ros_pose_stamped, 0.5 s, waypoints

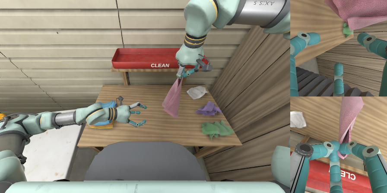R 472 -173 434, 18 -11 -98, 19 98 -7, 0, tips 0 -6 142, 2 7 141, -9 -4 142. L 394 18 231, 30 -83 -47, 40 -34 85, 68, tips 0 42 146, 37 -21 147, -36 -21 147. Base. Head 0 48. Camera 105 0 700, 67 0 -75, 0 -100 0
right_pose: {position: {x: 0.4722, y: -0.1727, z: 0.4343}, orientation: {x: 0.091, y: 0.990, z: -0.044, w: 0.094}}
right_gripper: {position: 0.0000}
right_thumb: {thumb_x: 0.0000, thumb_y: -0.0062, thumb_z: 0.1424}
right_index: {index_x: 0.0017, index_y: 0.0068, index_z: 0.1414}
right_middle: {middle_x: -0.0091, middle_y: -0.0037, middle_z: 0.1417}
left_pose: {position: {x: 0.3936, y: 0.0183, z: 0.2309}, orientation: {x: 0.818, y: 0.256, z: 0.022, w: 0.514}}
left_gripper: {position: 0.0685}
left_thumb: {thumb_x: 0.0000, thumb_y: 0.0424, thumb_z: 0.1464}
left_index: {index_x: 0.0366, index_y: -0.0210, index_z: 0.1469}
left_middle: {middle_x: -0.0365, middle_y: -0.0212, middle_z: 0.1468}
base: {forward: 0.0000, left: 0.0000, turn_left: 0.000}
head: {pan: 0.000, tilt: 0.838}

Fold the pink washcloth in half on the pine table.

right_pose: {position: {x: 0.4722, y: -0.1727, z: 0.4345}, orientation: {x: 0.091, y: 0.990, z: -0.044, w: 0.095}}
right_gripper: {position: 0.0316}
right_thumb: {thumb_x: 0.0000, thumb_y: 0.0169, thumb_z: 0.1255}
right_index: {index_x: -0.0237, index_y: -0.0140, index_z: 0.1133}
right_middle: {middle_x: 0.0242, middle_y: -0.0137, middle_z: 0.1136}
left_pose: {position: {x: 0.4021, y: 0.0059, z: 0.2288}, orientation: {x: 0.814, y: 0.292, z: -0.049, w: 0.499}}
left_gripper: {position: 0.0620}
left_thumb: {thumb_x: 0.0000, thumb_y: 0.0383, thumb_z: 0.1464}
left_index: {index_x: 0.0318, index_y: -0.0183, index_z: 0.1464}
left_middle: {middle_x: -0.0322, middle_y: -0.0184, middle_z: 0.1463}
base: {forward: 0.0000, left: -0.0001, turn_left: 0.000}
